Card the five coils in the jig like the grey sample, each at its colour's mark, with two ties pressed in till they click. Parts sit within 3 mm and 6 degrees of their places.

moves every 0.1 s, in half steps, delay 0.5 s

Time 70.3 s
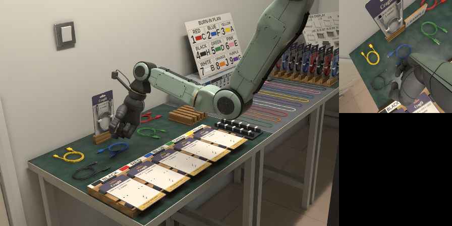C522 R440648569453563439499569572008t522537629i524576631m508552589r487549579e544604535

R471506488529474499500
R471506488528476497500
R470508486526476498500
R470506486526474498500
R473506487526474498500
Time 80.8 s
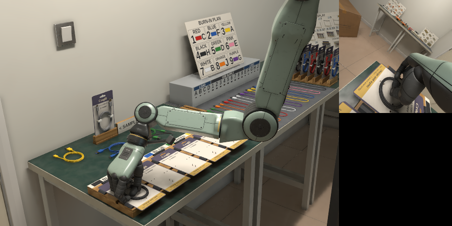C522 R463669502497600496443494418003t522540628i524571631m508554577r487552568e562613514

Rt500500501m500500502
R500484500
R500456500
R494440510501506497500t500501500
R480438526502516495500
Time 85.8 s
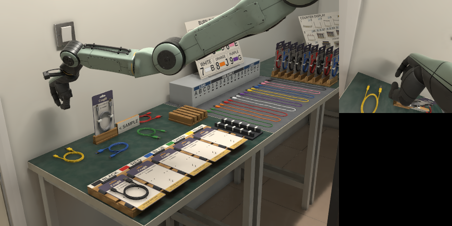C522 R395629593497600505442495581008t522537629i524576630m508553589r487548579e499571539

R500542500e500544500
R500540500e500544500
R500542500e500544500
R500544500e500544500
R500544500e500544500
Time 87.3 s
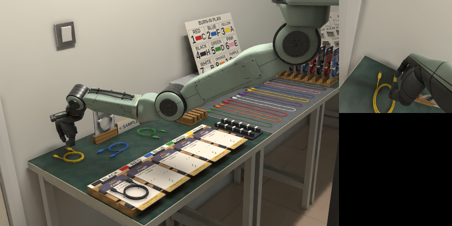C522 R395665593497600505441495581008t522537629i524576630m508553589r487548579e499607539

R502524499
R504544500500498500500
R503542501
R500530500
R502524499
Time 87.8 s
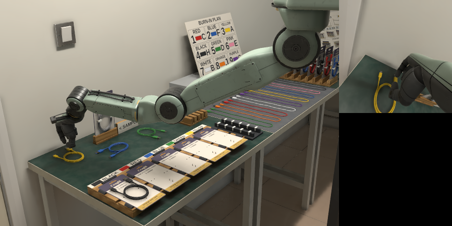C522 R395666593497600505441494581008t522537629i524576630m508553589r487548579e499608539

R502520499
R500510500
hold
hold
Rt500502500i500497500
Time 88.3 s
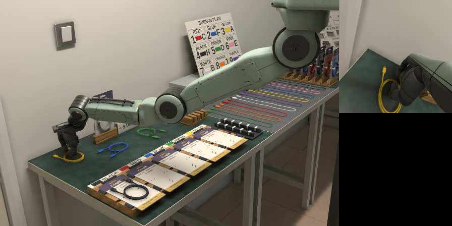C522 R396675592497600504441495580008t522537629i524576630m508553589r487548579e499608539

Rt500504500i500495500
hold
Ri501495500
Rt500502500i500495500
hold
Rt500503500i500495500
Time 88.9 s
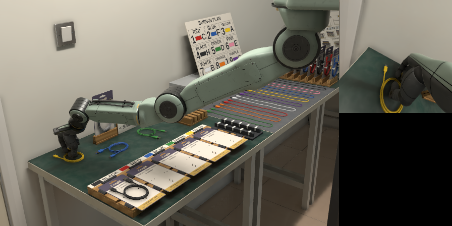C522 R396676592497600504441495580005t522539628i524573630m508553589r487548579e499607539

Rt500503500i500498500
Rt500499500i500499500
Rt501503498i501496498m500500499r500500499
Rt502507496i502492495m500500496r500500496
R502504499t502511495i502490494
Rm500500496r500500496
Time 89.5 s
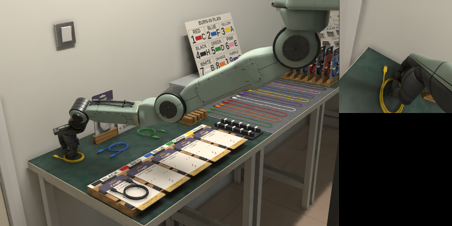C522 R396676593497600505441494580000t522543628i525567631m508553589r487548579e499607539

Rt501510496i501490495m500500496r500500497
Ri502490495m500500496r500500497
Rm500500496r500501497
Rm500500496r500501497
hold
Rm500500497r500501497
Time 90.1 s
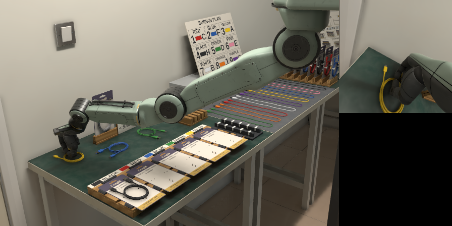C522 R396676592497600505441494580000t522544627i525566630m508553583r487548574e499608539

hold
Rm500501498r500501498
R500500500
R500488500m500501499r500502499e500484500
R500472500e500466500
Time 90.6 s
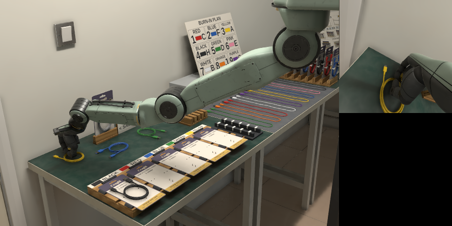C522 R396676592497600505441494580000t522544627i525566630m508553578r487550570e499608539

R500454500e500460500
R502446499e502464499
R500452500e502462499
R500462500e500460500
R500462500e500460500
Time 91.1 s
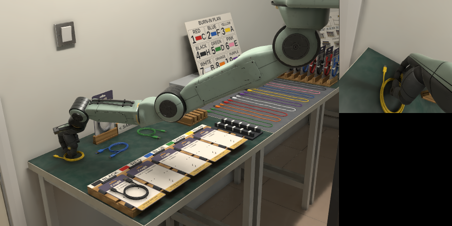C522 R396672592497600504441495580000t522544628i525566630m508554576r487552567e499604539

R500460500e500460500
R500460500e500460500
R500462500e500462500
R500464500e500462500
R500472500e498458501
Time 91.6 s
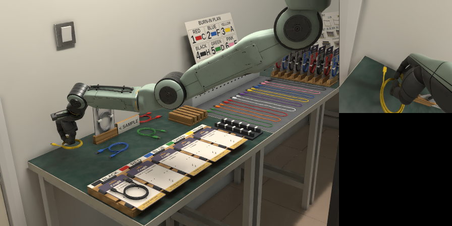C522 R396660592497600505441495580000t522544628i525566630m508554576r487552567e499593539

Re498468501
hold
R500500500
hold
hold
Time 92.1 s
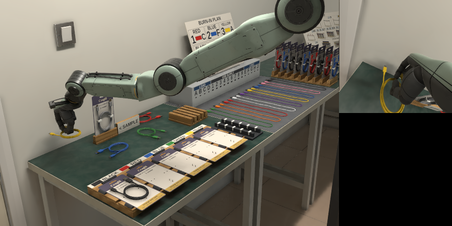C522 R396650592497600505441495580000t522544628i525566630m508554576r487552567e499582539

R521486493495500494500
R544476489492500488500
R554476483488496486500
R564478476485492483500
R569480473485492483500
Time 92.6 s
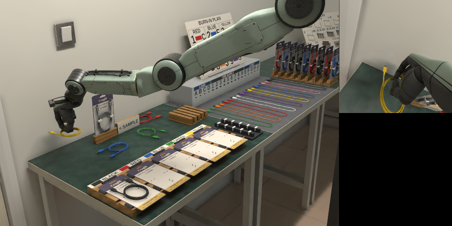C522 R396650592498600504441496580000t522544628i525566630m508554576r487552567e499581539

R577486471483488484500
R586492467478482484500
R595498467477478487500
R599500469478476491500
R603506474478474493500
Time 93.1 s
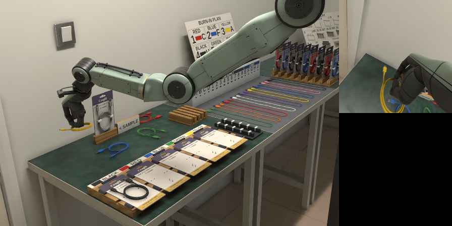C522 R414643586511599493437512577000t522544628i525566630m508554576r487552567e508594538

R607512481482472496500
R607516490484474499500
R609518498486478503500
R610520509489484505500
R609524516493488508500
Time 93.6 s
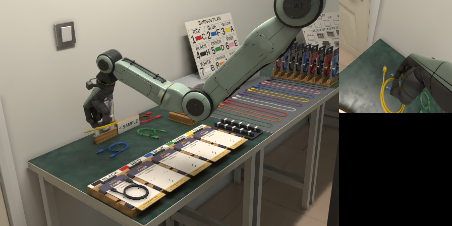C522 R438643577520596480425529559000t522544628i525566630m508554576r487552567e524609538

R609524523497494511500
R608524530499500512500
R604524536504506512500t502509496i502489493
R602522542508512512500
R602518544510518511500
